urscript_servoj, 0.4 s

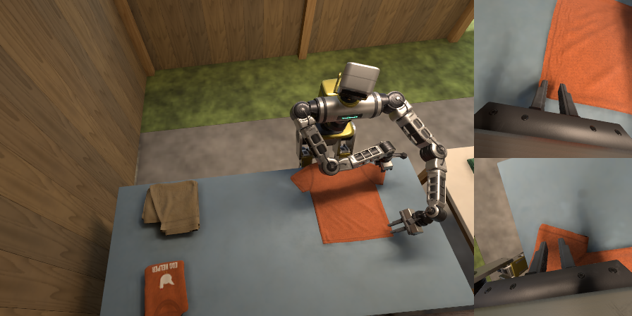R joints 61 -18 -90 88 -122 83 13, 243 225 53, 0 26 -97, 100 0 0, 22. L joints 68 32 -75 54 -73 71 -77, 569 161 50, 1 -57 -82, -100 0 -1, 22. Torso joints 407. Base. Camera 923 -531 1426, -52 -2 -85, 8 99 -6
servoj([1.0560, -0.3100, -1.5659, 1.5317, -2.1363, 1.4505, 0.2350]) # right
rq_move(204) # right
servoj([1.1871, 0.5584, -1.3024, 0.9468, -1.2726, 1.2405, -1.3478]) # left
rq_move(203) # left
set_torso([0.407])
set_base([0.000, 0.000, 0.0000])

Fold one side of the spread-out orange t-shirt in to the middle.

servoj([1.0355, -0.3271, -1.5924, 1.4812, -2.1521, 1.4146, 0.2185]) # right
rq_move(191) # right
servoj([1.1672, 0.5507, -1.3019, 0.9217, -1.2721, 1.2289, -1.3762]) # left
rq_move(187) # left
set_base([0.000, 0.000, 0.0001])
